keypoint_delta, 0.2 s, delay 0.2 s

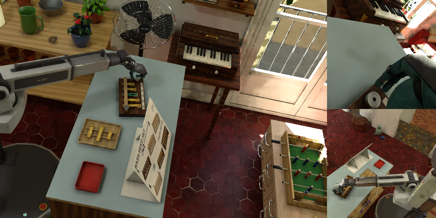R 58 1524 1538, 0 100 0, 91 0 42, 37, tips 15 21 122, 24 73 123, 6 74 123, -8 31 78, -18 32 69. Base. Camera 1584, 11 75 65, 99 -14 0

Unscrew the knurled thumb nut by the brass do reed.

R490468456492501524511501473t500500500i500500500m500500500r500500499l500501501 B500500500
